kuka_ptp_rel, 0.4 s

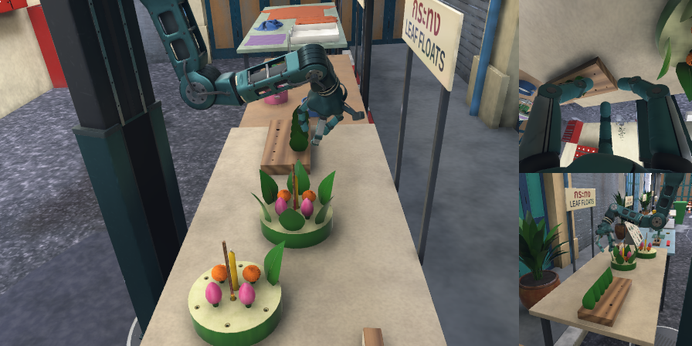R joints -14 7 102 36 -85 159, 374 186 172, -33 22 -92, -66 -75 6, 43, tips 0 -30 152, 26 15 152, -26 15 153. Torso joints 839. Base. Camera 690 -760 629, -40 77 -50, 90 42 -8

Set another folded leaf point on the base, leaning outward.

PTP_REL {A1 -14.14, A2 -5.47, A3 -0.20, A4 -0.20, A5 14.38, A6 5.39}
GRIP(43.5)
